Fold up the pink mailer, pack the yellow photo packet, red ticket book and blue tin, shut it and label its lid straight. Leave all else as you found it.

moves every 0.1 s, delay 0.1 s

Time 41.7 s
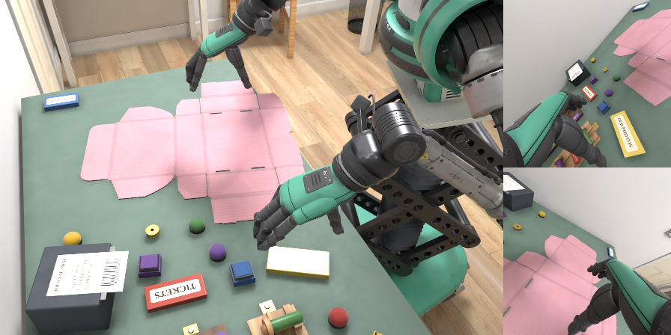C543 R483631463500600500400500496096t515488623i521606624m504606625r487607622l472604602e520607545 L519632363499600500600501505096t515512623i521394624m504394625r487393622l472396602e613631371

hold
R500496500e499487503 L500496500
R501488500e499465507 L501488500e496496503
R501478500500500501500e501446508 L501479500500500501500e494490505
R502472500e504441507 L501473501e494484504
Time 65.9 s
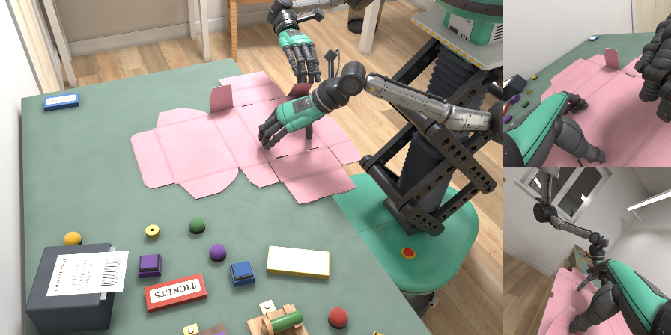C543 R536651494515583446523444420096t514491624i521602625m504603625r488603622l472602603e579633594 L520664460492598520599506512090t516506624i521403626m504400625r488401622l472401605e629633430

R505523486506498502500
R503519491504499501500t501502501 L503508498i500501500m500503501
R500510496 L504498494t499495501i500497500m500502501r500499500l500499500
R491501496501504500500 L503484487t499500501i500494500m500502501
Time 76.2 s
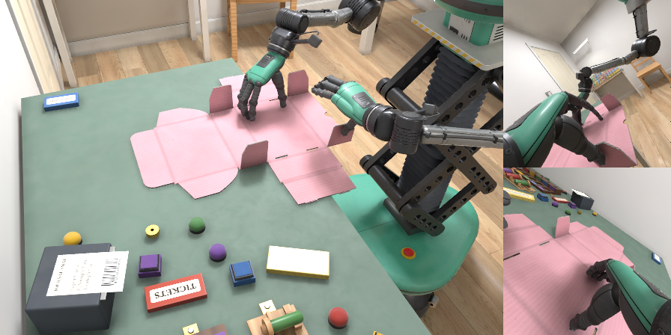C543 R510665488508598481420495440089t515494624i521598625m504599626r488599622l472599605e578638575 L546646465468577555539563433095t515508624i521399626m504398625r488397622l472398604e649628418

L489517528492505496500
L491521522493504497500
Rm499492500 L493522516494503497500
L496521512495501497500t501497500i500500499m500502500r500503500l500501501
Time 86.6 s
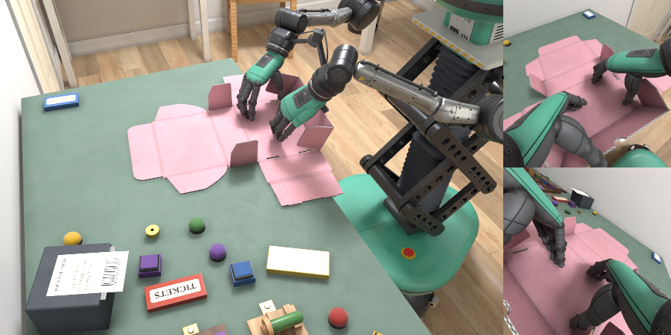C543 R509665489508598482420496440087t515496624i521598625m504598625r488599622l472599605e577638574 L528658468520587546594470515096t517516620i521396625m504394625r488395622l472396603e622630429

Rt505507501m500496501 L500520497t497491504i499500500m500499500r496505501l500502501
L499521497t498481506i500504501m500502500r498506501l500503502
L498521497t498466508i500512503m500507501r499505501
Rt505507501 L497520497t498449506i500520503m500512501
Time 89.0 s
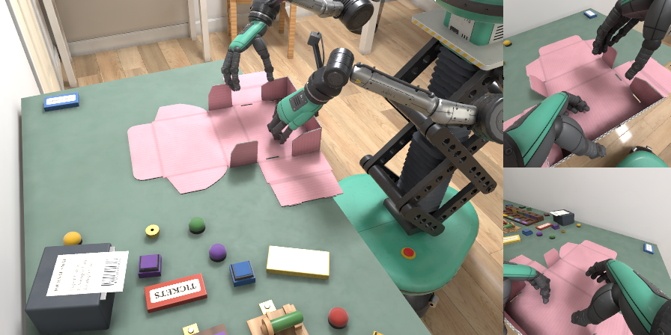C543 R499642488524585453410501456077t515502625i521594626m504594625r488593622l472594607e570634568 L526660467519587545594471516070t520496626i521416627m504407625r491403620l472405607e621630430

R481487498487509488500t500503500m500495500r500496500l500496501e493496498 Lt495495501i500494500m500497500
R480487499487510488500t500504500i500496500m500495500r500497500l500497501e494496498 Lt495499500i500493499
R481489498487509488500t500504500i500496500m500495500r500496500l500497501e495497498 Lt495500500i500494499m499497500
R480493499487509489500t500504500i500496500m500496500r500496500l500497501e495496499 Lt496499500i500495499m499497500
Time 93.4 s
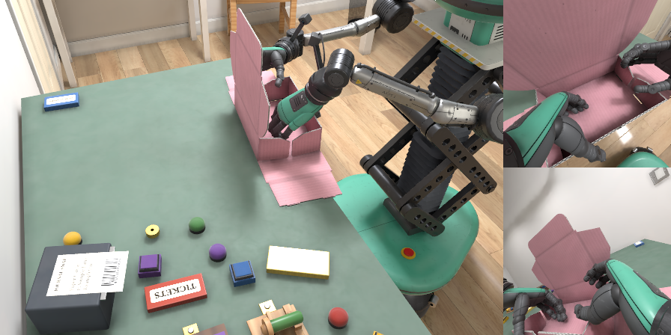C543 R509650497503523403408464488047t518516625i521578626m504579625r487579621l471582610e605643580 L526660467519587545595472516084t517505625i521407626m505405625r492405620l472405607e621630430

R499512498t496498500e502501496
Rt494497500r498495500 Lt498494501
Rt492496500l502498499 Lt498490501i500502500m499498500
Rt491496499r499495500 Lt498488502i500504501m499499501r497501502l501502501
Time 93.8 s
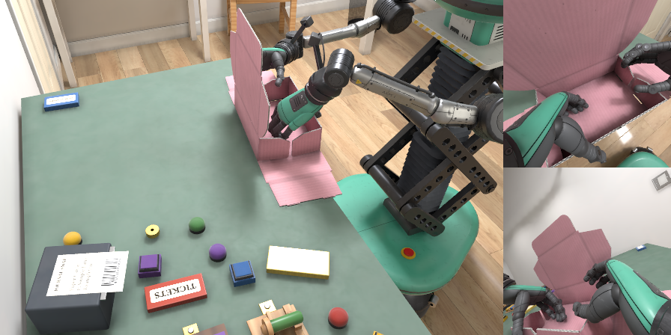C543 R509650498503523403409461488046t520517625i521578626m504579625r486579622l472582610e605643580 L526660467519587545594471516086t517506625i521405626m505405625r492405620l472405607e621630430

Rt490496499l502498499 L502513498501502495500t498490502i500502501l501501501
Rt490496499r499495499 L500505496500505496500t498496501i500498500m499498500r497499502l500498500e496495495
Rt489495499r499495499 L496494493499509499500t497501500i500495499m499498500r497498501l500495498
Rt488495499r499495499l502498501 L493480489498512503500t497503499i500495499m500498500r498497501
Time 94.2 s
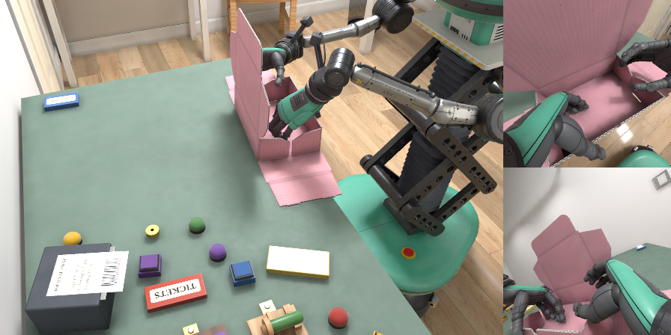C543 R509650497503523403408462488046t520517624i521578626m504579625r487578622l473581608e605643580 L527659467521588543595471512083t518502625i521406626m504403625r490404621l472405607e620629428

Rt487495499l501499501 L494465489498513506500r498497500
Rt486496499r499496499 L498459491499512507500
Rt486496499 L502462486498508507500
Rt486497499 L506471477497503506500t500501500i500498500m500499500r500499500l500499499
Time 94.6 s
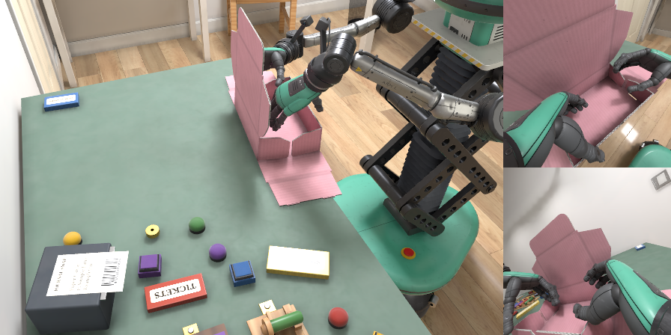C543 R509650497502523403408462489049t518515624i521578626m504579625r488578621l474580609e605643580 L526645463520591536598481496088t515505624i521402626m504402626r488401621l473401605e618624423

Rr498497500l499500500 L509482467494499504500t500503500i500496500m500496500r500497500l500497498
Rt486498498l499501500 L510492458492496502500t500502500m500499500r500499500l499498499
L510498454491494501500t500504499i500497499m500495499r500496500l499495497
Rt486499498r498497500l498501500 L510500453491493501500t500501500i500499500m500498500r500498500l499496498
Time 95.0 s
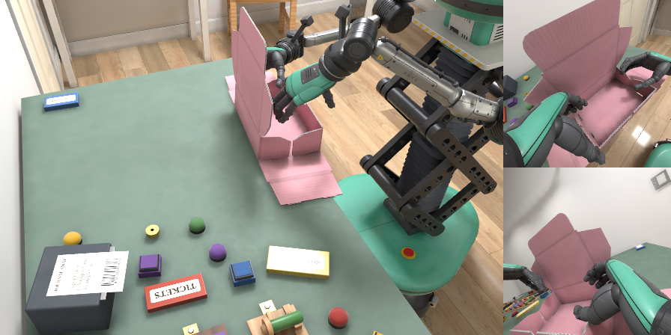C543 R509650497502523403408462489050t516514624i521578626m504579625r488578622l474580609e605643581 L530638448513595528599486500094t515508624i521398625m504399626r488399621l473402605e625621416

L506503455490493501500t500504499i500496499m500495500r500495500l499494497
L500507458490494501500
Rt487499499 L489512464491493500500
Rr498498500 L479518469491493499500
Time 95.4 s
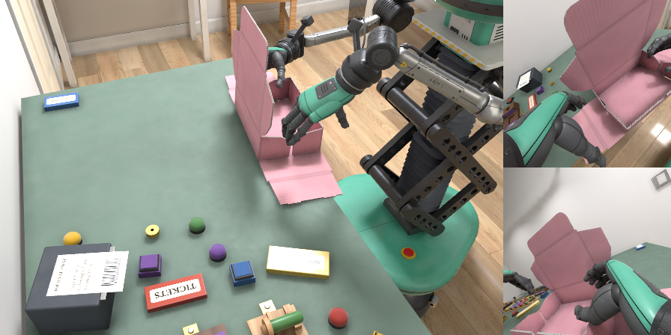C543 R509650497503523403408462488050t515514624i521578626m504579625r488578622l472581609e605643581 L533639430509598516599489511096t515512623i521395625m504394626r488393621l472396602e630618411

Rt487500499 L471524475491492499500
Rt488501498 L466529479492492499500
L468531485493493499500
L475533490495495499500
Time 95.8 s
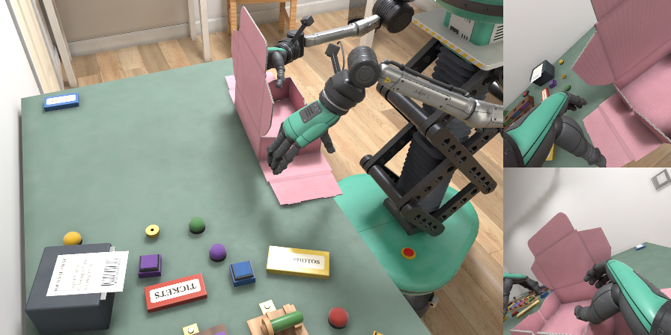C543 R509650497503524403408462489049t515515625i521578626m504579625r488579622l472581609e605643581 L522648419510599506597489523096t515512623i521395625m504394625r488393621l471395602e621618415

L485533495
Rr497498499 L493533498
Rl499499501 L499527500499500500500
L501520501
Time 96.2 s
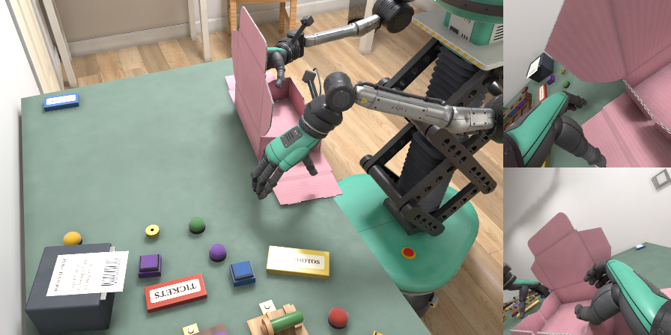C543 R509650497502524403408462489048t515516624i521578626m504579625r488579621l472581609e605643581 L517661417510599503596489526096t515512623i521395625m504394625r488393621l471395602e620621418

L501511502
Rl500499500 L500506501
hold
hold
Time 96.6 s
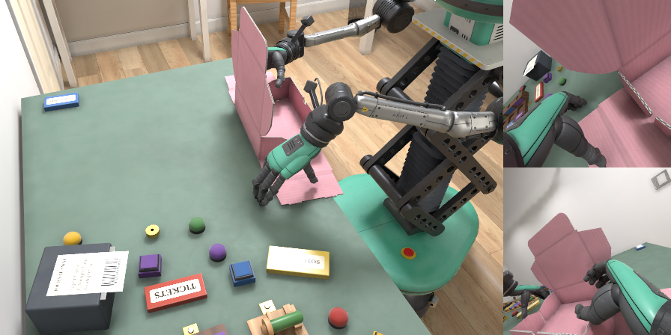C543 R509650497502523403408462489048t515516624i521578626m504579625r487579621l472581610e605643581 L518664417509600502596491526096t515512623i521395625m504393625r488393621l471395602e621621418

Rt488498499r498497500 L506505503
L513505506501499499500
R497513499499498499500 L516504507501498498500m500503501
R498513500499497500500r498498500l501499500e495500499 L515504505501497498500m500505501
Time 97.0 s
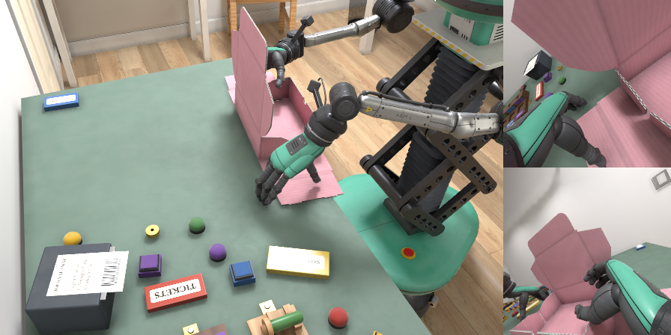C543 R509650497503523403408462488049t515515625i521578626m504579625r487579621l472581609e605643581 L521664419508600502596492527096t515512623i521395625m504390624r488393621l471395602e625623417

R498512500500496500500 L513504504501497498500
R497512500500496500500 L513504503501496498500m500506501
R497512500499496499500r498497500 L513503504501496498500
R498512500499496499500t488499498 L513503504501496498500m500506502
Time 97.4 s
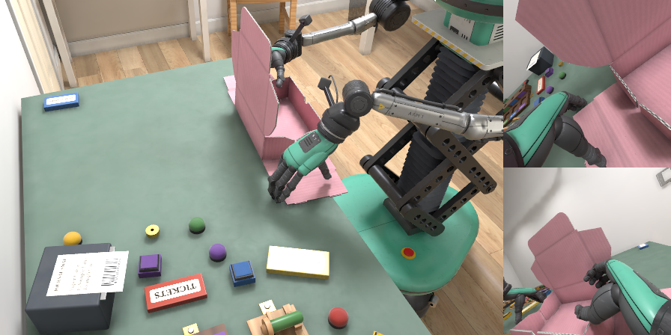C543 R510650497507523403409462484049t515515625i521578626m504579625r487579621l472581609e602642583 L527664421508600503594491532096t515512623i521395625m504392625r488393621l471395602e631624416

R498511500500495500500 L512504503500496498500
R498511500500495500500l501498499 L511501502500497498500
L508487498
Rt489499499 L505473491501501501500
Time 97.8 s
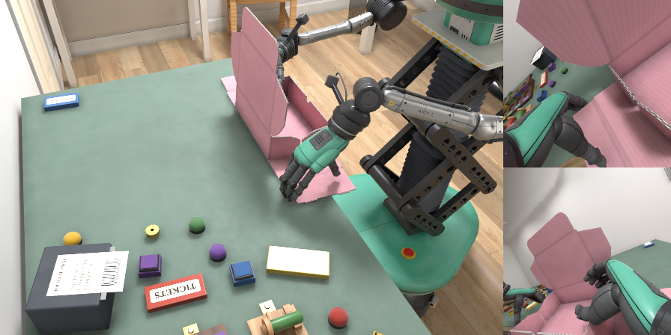C543 R510650497512524404410462479049t514515624i521578626m504579625r488579622l473581609e600642584 L532663422508600503593491536096t515512623i521395625m504395626r488393621l471395602e635624415

L511475485500506506500m500499500
Rl501498500 L520488483499510510500m500497499
Rt490500498l500499501 L527498482498512512500m500497499e553481480
L527500482498512513500
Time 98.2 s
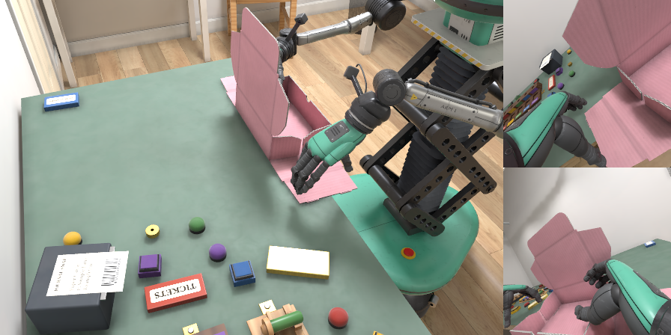C543 R510650497513524404410462479049t514515625i521578626m504579625r488579622l473580608e600642584 L538655416498600501596501527096t515512623i521395625m504395626r488393621l471395602e649618408

L527501482498512513500
Rt490498499r498498500 L526501483498512513500
L525503484499512513500
L523505486500513513500
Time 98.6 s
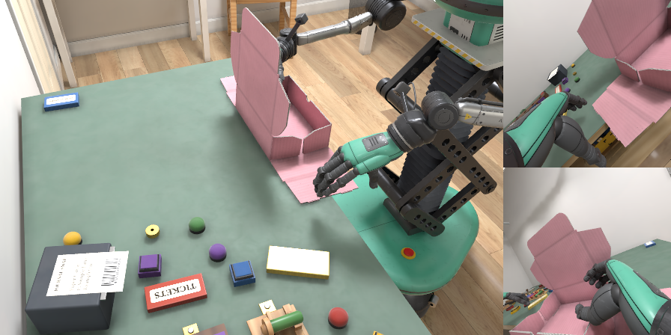C543 R510650497512524404410462479048t514516624i521578626m504579625r488579622l473580609e600642584 L549655409479598499597521509096t515512623i521395625m504394626r488393621l471395602e668604402

Rt490498499 L521508488500513513500
Rl500500501 L520510490501512514500
L518513492502511514500e489444484
Rt490497499l500501500 L517514495503511514500
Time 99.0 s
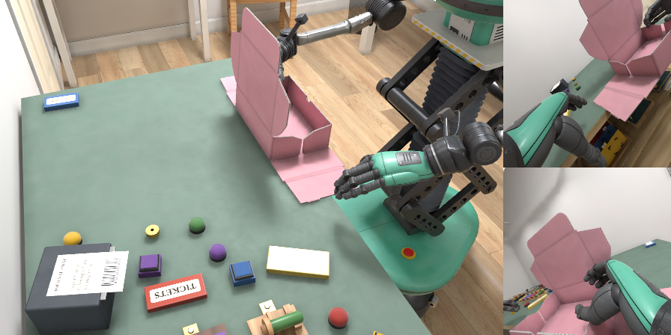C543 R510650497512524404410462479048t514516624i521578626m504579625r488579622l473580610e600642584 L557657405461592505592539493096t515512623i521395625m504394625r488393621l471395602e671582396

L518516499503513513500
Rl499502499 L518517500503513513500
L516518501504513513500
Rt491497500 L514520501504512512500
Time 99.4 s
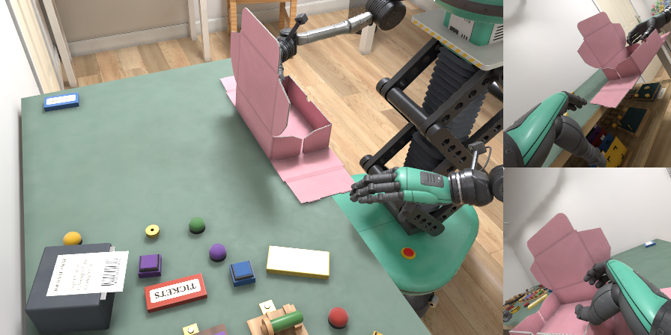C543 R510650497512524404410462479048t514516624i521578626m504579625r488579622l472581609e600642584 L565663404446583515580556479096t515512623i521395625m504394625r488393621l471395602e671585396

L511527504503510510500
Rt491498499 L508534508501507507500
L504543512
L501545513500501501500
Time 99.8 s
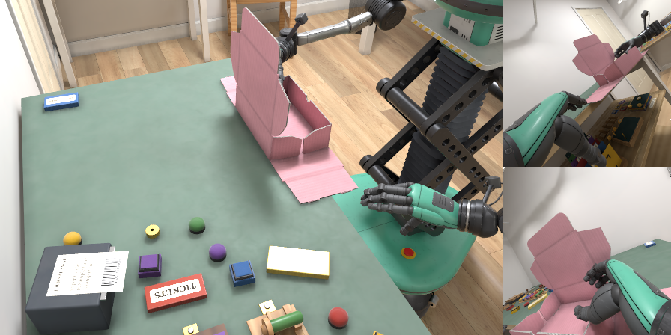C543 R510650497513524404410462479049t515515625i521578626m504579625r488579622l472582609e600642584 L569675407438574525569567471096t515512623i521395625m504394625r488393621l471395602e672601402

Rt491498499l501499500 L499531510
L499513504
Rr497498500 L499502500500500499500
hold
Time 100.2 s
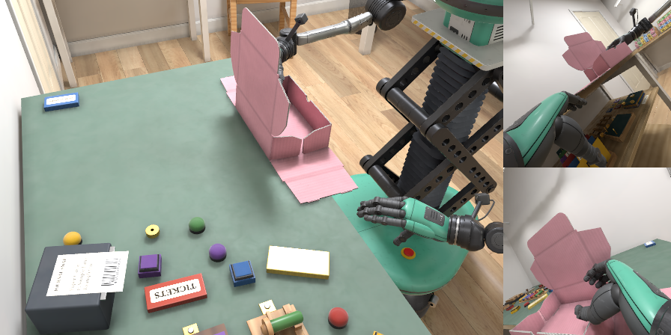C543 R510650497513524404410462479049t515515625i521578626m504579625r488579622l472581609e600642584 L569685410438574526568567471096t515512623i521395625m504394625r488393621l471395602e670608405

L498500499
L496501500500500500500
Rt491499498 L488504506503503505500
L479506513505506510500
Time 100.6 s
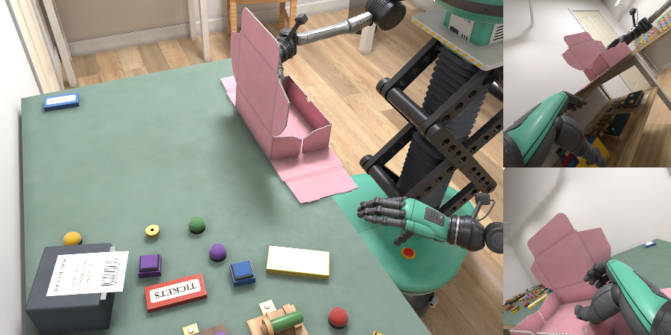C543 R510650497513524404410462479049t515515625i521578626m504579625r487579622l472581609e600642584 L569685410438574526568568471096t515512623i521395625m504394625r488393621l471395602e669610406

L476502515505507511500
L479494513504506509500
Rr498498499 L488480507503503505500
Rl502499500 L494468503
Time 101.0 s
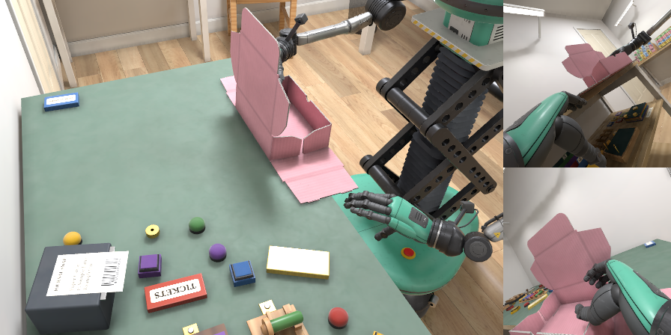C543 R510650497513524404410462479047t515516624i521578626m504579625r487579622l472581609e600642584 L561684416431562537555578471096t515512623i521395625m504394626r488393621l471395602e662617409

L495462504499501499500
Rt491497500r498498500 L493461508498503497500i500501500r500502500l500501501
Rl502498501 L491461511498504496500t500495502i500503501m500501500
L489462513498505496500t500490503i500505501m500502500r500503500l500502501
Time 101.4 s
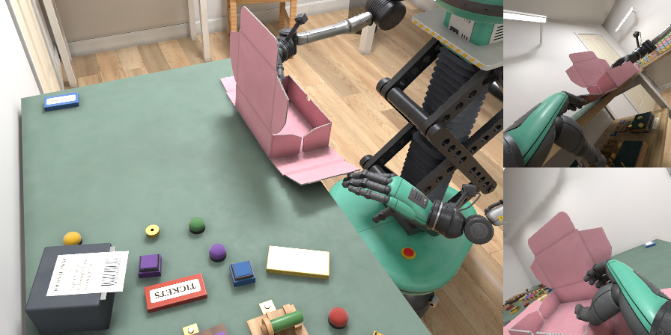C543 R510650498513524404410462479049t515515624i521578626m504579625r488579621l472582609e600642584 L559668418433564537555577468096t515512623i521398625m504395626r488394622l472396603e667605402

Rr498497500 L486464516497507495500t500481504i500508502m500505500
L483467518496508494500t500482503i500508502m500505500r500503500l501502501
Rl502499500 L480469521495509492500t500484502i500506501m500505500
Rr497496500 L478471524495510492500t500490501i500504500m500503500r500504500l500503502
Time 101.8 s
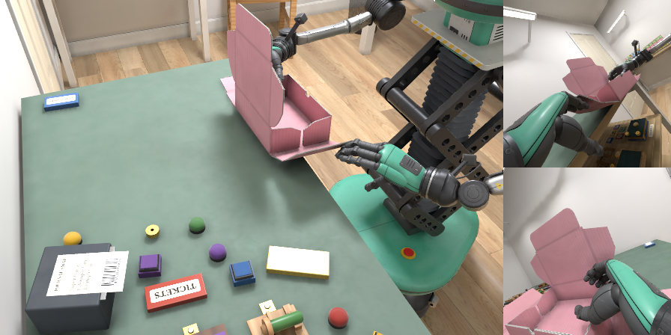C543 R509650498512524404410462479049t514515625i521578626m504579625r488580621l472582610e600642584 L554654425441570540558571460072t515492627i521408628m504402626r488398622l472398604e664595397

Rt493498499r497495500l501499500 L477475526494511492500t501485500i500508500m500504500
L475481527493511491500t501491499i500504499r500504500l500504502
Rt493497499l501499499 L473485529491510491500t501481497i500510499m500505500
R499511499t493496499l502499499 L473488529491510491500t501487496m500505499r500505500l500504502
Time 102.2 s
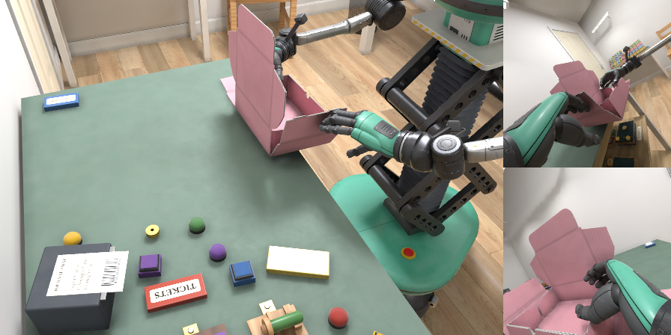C543 R509650497512524404410462479047t514517624i521578626m504579625r488579622l472581610e600642584 L546645436457580541558560445050t516477627i521417628m504408626r488402621l472402606e654594395

L475493526490511491500t499513498i500503498m500513499r500518500l500510503
L477499520489511491500t499511499i500506498m500520499r500523500l500520503
Rt493495499 L479503515488512491500t499513500i500499499m500513500r500512500l500511502
L480505513488512491500i500495500l500504500
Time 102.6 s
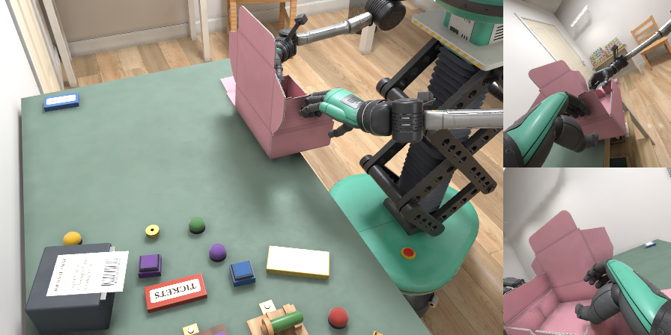C543 R509650497512524404410462479047t514516624i521578626m504579625r488579622l472581609e600642583 L537643445473590534555544429038t516480625i521428625m504426625r488422622l472419610e639595395

L481509513488511491500t500510500i501484500m500490501r500492500l501494500
L481514513487510492500t500501500i501487501m500495501r500499500l500501499
Rt494495499 L483517512487509493500t500503500i501482501m500492500r500498500l500499499
Rr497497499 L484520509487509493500t500498499i500496500m500499500r500503500
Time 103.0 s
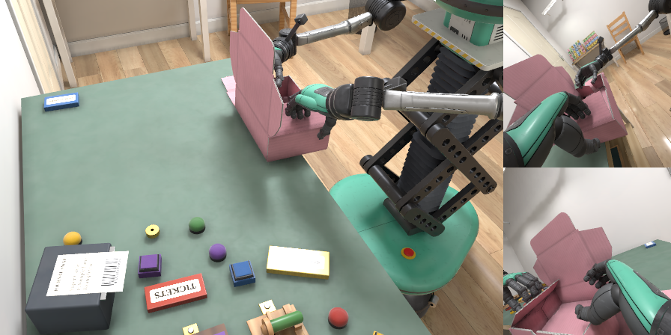C543 R509650497512524404410462479048t514516624i521578626m504579625r488579622l472581609e600642583 L531647449488597521547524415049t515486625i521419625m504425625r488419622l472418609e623595399

Rl502499501 L488524504488509494500t500498499i500505500r500503500l500502500
L491525501489508494500
L495517499493505496500i500505500m500499501
Rl502499500
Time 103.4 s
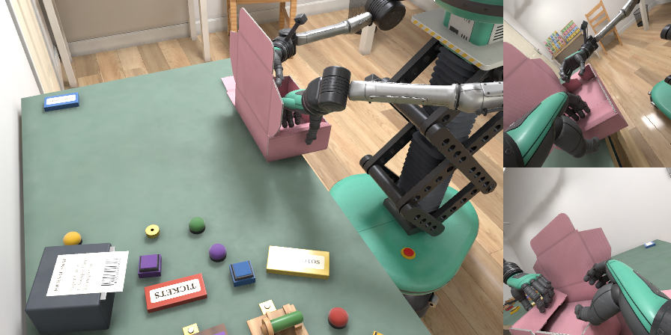C543 R509650498512524404410462479048t515515624i521578626m504579625r488578621l473581610e600642584 L527655451498600506538506408048t516484624i521421625m504422625r488422622l472420609e613595404

Rr497498500 Lm500500501
L499502499
L498503499t499498500i500502500r500503500l500503500
L497508499497501499500t499496500i500504500m500501499r500504500l500504500
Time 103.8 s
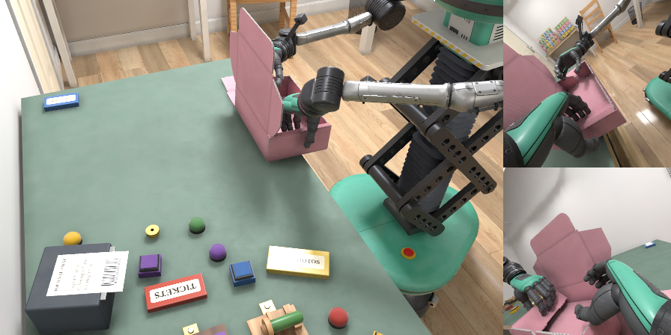C543 R509650498512524404410462479048t515515624i521578626m504579625r488579621l473581610e599642584 L527655451498600505537505407048t515484624i521422625m504421626r488422622l472420609e613595404

Rt493496500 L496514499495501498500i499500500r500505500l500506500
Rl502499499 L496517499494502497500t500496500r499500500l500505500
L496516498493502497500t500494500i500498500r500498500l500505500
L497511497494501498500t500497500i501500500r500501500l500499500
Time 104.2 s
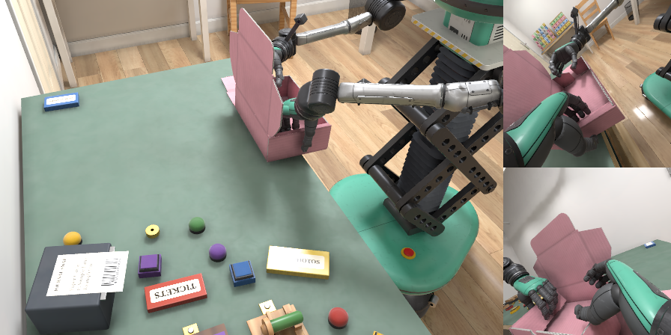C543 R509650498512524404410462479049t515514625i521578626m504579625r488579621l472581609e599642583 L526660450501600499536498407042t515479624i521423625m504422625r487425622l472427609e609596406

L498506498495500498500t501496499i500504500m500502500r500501500
L499503498496500498500
Rt493498499 L499502498495500498500t500497500i500505500m500503500r500501500l500501500
Rl502498501 L499502498495500498500t500498500
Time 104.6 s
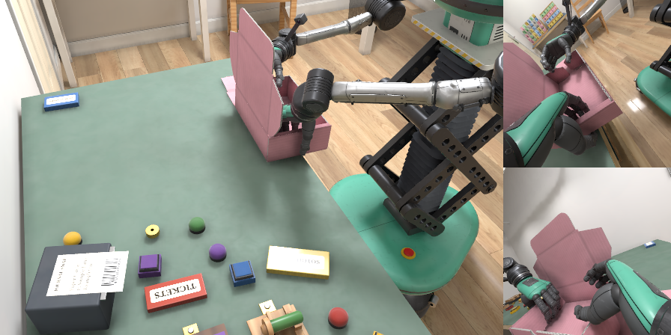C543 R509650497512524404410462479049t515514625i521578626m504579625r488579621l472581609e600642583 L526662449503600491535491407036t516475623i521425625m504423625r487425622l472426609e607595407

L499501498496500498500t500498500i500504500m500502500r500501500l500502500
L499501498497500499500t500497500i500504500m500502500r500501500l500502500
L499502498498500499500m500502500
Lt500498500i500505499m500503500r500501500l500502500
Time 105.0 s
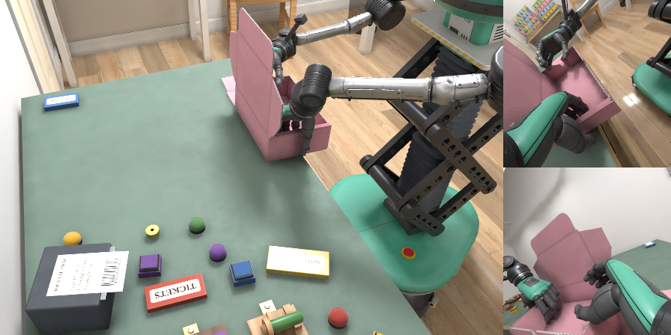C543 R509650498512524404410462479048t515515625i521578626m504579625r488579622l473581609e600642583 L526662449505599486535485407031t516472623i521427626m504426625r487426622l472428609e606594408

Lt500498500m500503500r500501500l500502500
Lt500498500i500505500l500502500
Lt500497500i500505500m500502500r500501500l500502500
Rt493497499 Lt500496499i499505499m500503500r500501500l500502500
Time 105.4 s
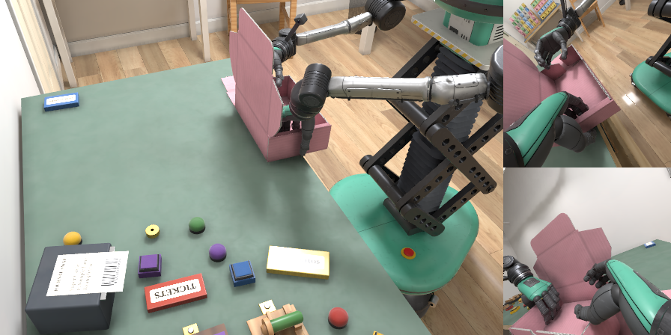C543 R509650498512524404410462479048t515515625i521578626m504579625r488579622l473581609e600642583 L526663448505599486535485407025t516469623i521430626m504428625r488427622l472431609e606594408

Lt500495499i499506499m500504500r500502500l500503500
L499500499501500500500t500494498i500507498m500504499
L499500499503500501500t500495499i500507499r500502500
L499499498507500503500t500494498m500503499l501502500
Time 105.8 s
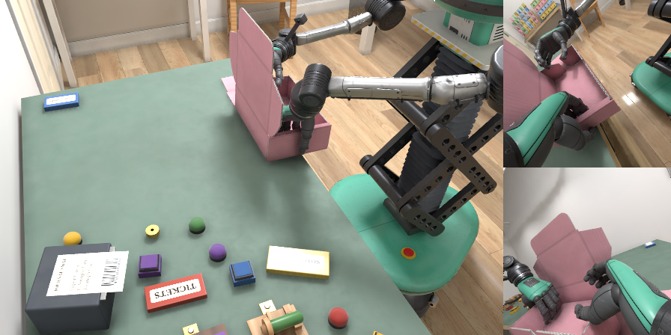C543 R509650498512524404410462479048t516516624i521578626m504579625r488579622l473581609e600642583 L526663448505599487535486407016t516464622i521434625m504432625r488429622l472434609e607594407

Rl503498499 L499499497511500504500t501494498i500506499r500502500
L500499497513500504500t501492498i500507499m500503500l500502500
L500500497513500504500t501492498i500507498r500502499
L500500497513500505500t501491498i499508498m500503500r500502499l500501500
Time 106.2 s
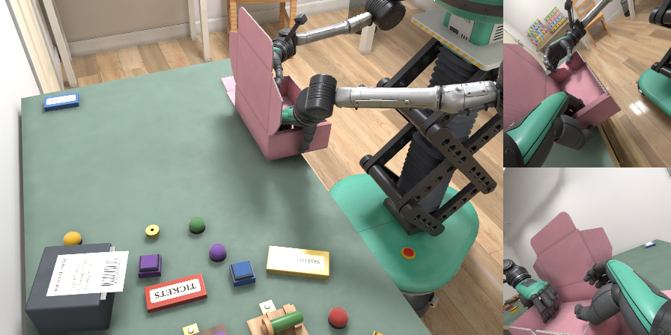C543 R509650498512524404410462479048t515515624i521578626m504579625r488579622l473581609e600642583 L527662448499600501535501406011t516461622i521436625m504435624r488431622l472436609e611597406

L499499497514500505500t501490497i499509497m500504499l500502500
Rl502498501 L499499497514500504500t501489496i499509497m500504499
L499500498513500504500t501488496i500509498m500504499r500501500
Lt501488495i500508498l501502500
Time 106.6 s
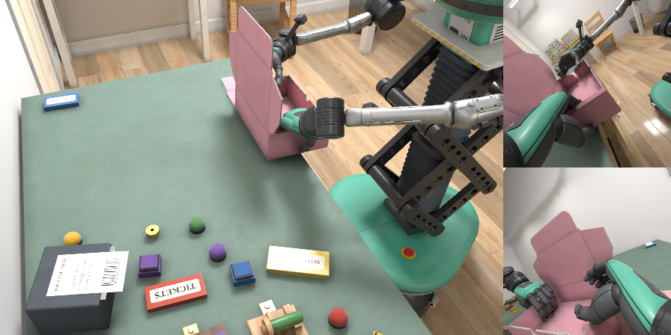C543 R509650498512524404410462479048t515515624i521578626m504579625r488579622l473581609e599642583 L527661447493598520534521408006t516459622i521439624m504438624r488433621l472436609e615602406

Rt493496499 L498500499503499501500t501486494i500509497m500503499
Lt501483493i499509497m500503499r500501500
Lt501482493i499510497l500503499
Lt501481492i499510496m500503499r500501500
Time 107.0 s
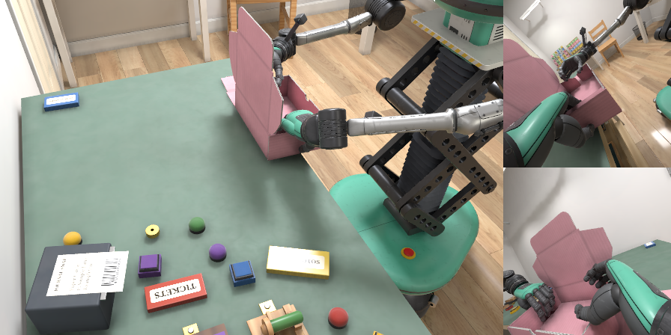C543 R509650498512524404410462479048t515516624i521578626m504579625r488579622l473580609e599642583 L527662447491597523533525409005t516460622i521440625m504439624r488434621l473436609e615602406

Rt494495500 Lt501480492i500511496m500504499r500502500
L498500500499499500500t502479490i500512495m500505498l500502500
L498500501497499499500i500513495r500502500l500501500
L498500501496499498500t501482492i499511496m501504498
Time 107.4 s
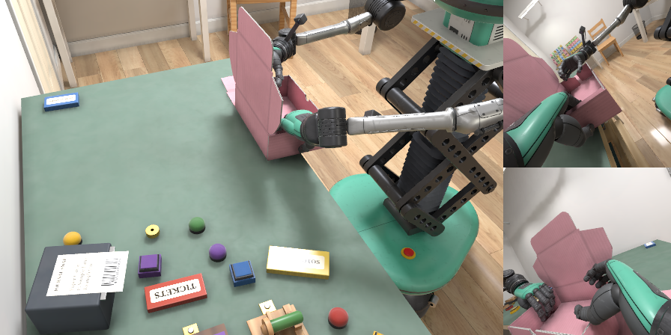C543 R509650498512524404410462479049t515515625i521578626m504579625r488579622l473580609e599642583 L527662447492598521534522409004t516459622i521440625m504440624r488436621l472436609e615601406

L498499501497500498500t500490496i500507498m501502499
Rl502499500 L498494501t500497499i500502499m500501500r500499500l500501500
Rt494497499 L498487501501500500500t500501500i500499500m499500500l500499500
L496473498507499503500t500501500m499499500r500498500l500498500
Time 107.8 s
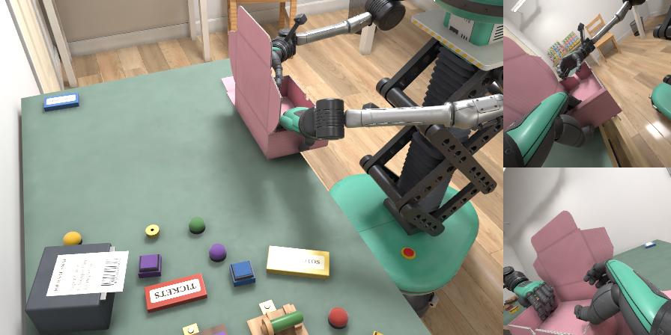C543 R509650498512524404410462479049t515515625i521578626m504579625r488579622l473580609e599642583 L526659447493598518534519408007t516461623i521439625m504439625r488436621l472436609e615600405

L495463495513499505500t499504501m500499500r500501501l500501500
Rl502499499 L496468492516499505500t499498500i500503499m501501500r500507501l500501500
L498481491515500505500t500491497i500508498m501504499
L499492490514499505500t502477490i499514495m500507497r500504499l500503499
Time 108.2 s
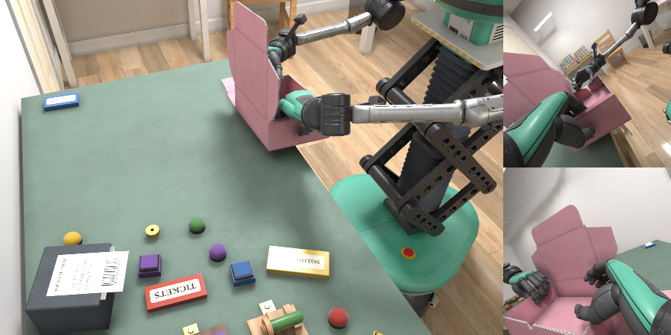C543 R509650498512524404410461479048t516516624i521578626m504579625r488580622l473581609e600642583 L525647447487592536532538413010t516463623i521438625m504438625r487438623l473432610e617600404

Rr497496500 L499496490513499505500t505464481i499521492m500510496r501507497l500505499
L499498492511499504500t505463479i499523490r501508497
Rt493495500l502498501 L498500493509498504500r501507497l500506499
L497501495r500506498
